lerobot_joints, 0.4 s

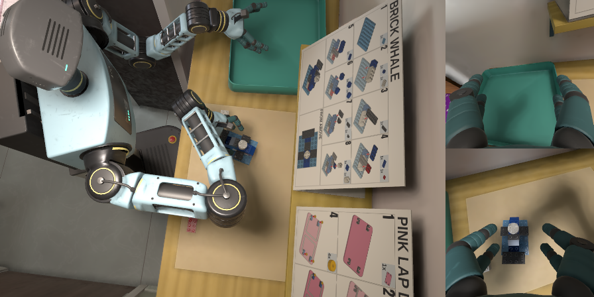R joints 95 31 -110 132 -123 104 50, 398 -147 171, 48 -37 -79, -62 -78 -1, 69, tips 19 -43 129, 19 43 129, -19 43 129, -19 -43 129. L joints 17 2 -14 125 -5 -80 82, 577 155 277, 88 -7 -47, -22 -93 -28, 112, tips 19 66 131, 19 -66 131, -19 -66 131, -19 66 131. Torso joints 731. Base. Camera 308 -390 1147, 5 22 -97, 96 -27 -1
{"right_j1.pos": 95.1, "right_j2.pos": 31.4, "right_j3.pos": -109.7, "right_j4.pos": 132.2, "right_j5.pos": -122.8, "right_j6.pos": 103.5, "right_j7.pos": 50.1, "right_grip.pos": 62, "right_thumb_x.pos": 18.6, "right_thumb_y.pos": -42.7, "right_thumb_z.pos": 128.9, "right_index_x.pos": 18.6, "right_index_y.pos": 42.7, "right_index_z.pos": 129.1, "right_middle_x.pos": -18.6, "right_middle_y.pos": 43.0, "right_middle_z.pos": 128.9, "right_ring_x.pos": -18.6, "right_ring_y.pos": -42.6, "right_ring_z.pos": 128.9, "left_j1.pos": 17.1, "left_j2.pos": 2.5, "left_j3.pos": -14.2, "left_j4.pos": 124.8, "left_j5.pos": -4.7, "left_j6.pos": -79.6, "left_j7.pos": 82.0, "left_grip.pos": 100, "left_thumb_x.pos": 18.6, "left_thumb_y.pos": 66.1, "left_thumb_z.pos": 131.0, "left_index_x.pos": 18.6, "left_index_y.pos": -66.1, "left_index_z.pos": 131.0, "left_middle_x.pos": -18.6, "left_middle_y.pos": -66.1, "left_middle_z.pos": 131.0, "left_ring_x.pos": -18.6, "left_ring_y.pos": 66.1, "left_ring_z.pos": 131.0, "t1.pos": 730.6, "forward.pos": 0.0, "left.pos": 0.0, "turn_left.pos": 0.0}

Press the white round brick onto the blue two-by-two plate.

{"right_j1.pos": 100.7, "right_j2.pos": 25.5, "right_j3.pos": -112.6, "right_j4.pos": 135.8, "right_j5.pos": -115.6, "right_j6.pos": 103.1, "right_j7.pos": 59.0, "right_grip.pos": 62, "right_thumb_x.pos": 18.6, "right_thumb_y.pos": -42.8, "right_thumb_z.pos": 129.0, "right_index_x.pos": 18.6, "right_index_y.pos": 42.4, "right_index_z.pos": 129.3, "right_middle_x.pos": -18.6, "right_middle_y.pos": 42.5, "right_middle_z.pos": 129.2, "right_ring_x.pos": -18.6, "right_ring_y.pos": -43.0, "right_ring_z.pos": 129.5, "left_j1.pos": 16.9, "left_j2.pos": 2.5, "left_j3.pos": -14.2, "left_j4.pos": 124.7, "left_j5.pos": -4.7, "left_j6.pos": -79.4, "left_j7.pos": 82.0, "left_grip.pos": 100, "left_thumb_x.pos": 18.6, "left_thumb_y.pos": 66.1, "left_thumb_z.pos": 131.0, "left_index_x.pos": 18.6, "left_index_y.pos": -66.2, "left_index_z.pos": 131.0, "left_middle_x.pos": -18.6, "left_middle_y.pos": -66.2, "left_middle_z.pos": 131.0, "left_ring_x.pos": -18.6, "left_ring_y.pos": 66.2, "left_ring_z.pos": 131.0, "t1.pos": 731.5, "forward.pos": 0.0, "left.pos": -0.1, "turn_left.pos": 0.0}
